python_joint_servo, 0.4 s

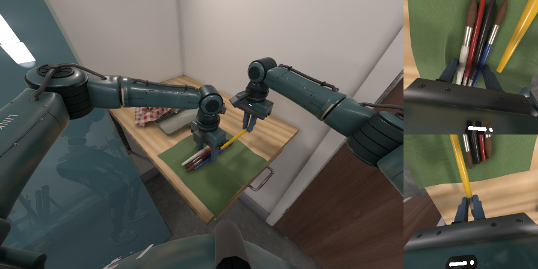R joints 83 14 -76 58 77 -97 -98, 586 -96 877, 0 0 -100, 63 77 0, 12. L joints 95 18 -105 87 95 -77 28, 477 45 833, 0 0 -100, -64 -76 0, 57. Torso joints 313. Base. Head 8 42. Camera 112 11 1248, 74 10 -67, 14 -99 0
right.servo_j([1.445, 0.240, -1.328, 1.016, 1.351, -1.685, -1.707])
right.gripper.move(0.012)
left.servo_j([1.651, 0.319, -1.830, 1.526, 1.663, -1.345, 0.486])
left.gripper.move(0.057)
torso.move(0.313)
base.move(0.000, 0.000, 0.000)
head.move(0.139, 0.731)

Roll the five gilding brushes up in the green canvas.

right.servo_j([1.445, 0.240, -1.328, 1.015, 1.351, -1.686, -1.707])
right.gripper.move(0.009)
left.servo_j([1.648, 0.331, -1.830, 1.511, 1.662, -1.349, 0.461])
